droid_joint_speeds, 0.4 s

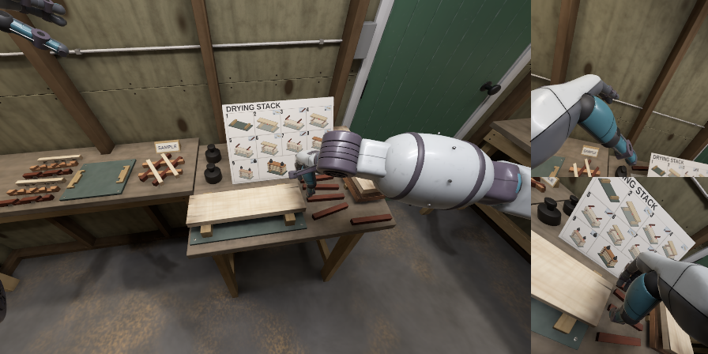R joints 83 58 -75 131 37 -82 67, 606 -187 970, 1 -8 -100, 100 5 1, 52, tips 21 22 153, 30 95 155, 6 94 154. L joints 61 41 11 115 62 -80 56, 715 357 1380, 44 -73 -52, -90 -36 -26, 119, tips 21 14 152, 30 -130 154, 6 -130 154. Torso joints 497. Base. Camera 184 -9 1464, 68 -7 -72, -11 -99 0

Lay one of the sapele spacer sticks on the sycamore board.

[-0.07, 0.17, -0.11, -0.13, -0.22, 0.03, -0.29, 0.70, 0.000, 0.011, 0.000, 0.000, -0.018, 0.000, 0.000, -0.016, 0.000, -0.01, 0.00, 0.00, 0.00, 0.00, 0.00, 0.00, 0.00, 0.000, 0.000, 0.000, 0.000, 0.000, 0.000, 0.000, 0.000, 0.000, 0.001, 0.000, 0.000, 0.000]
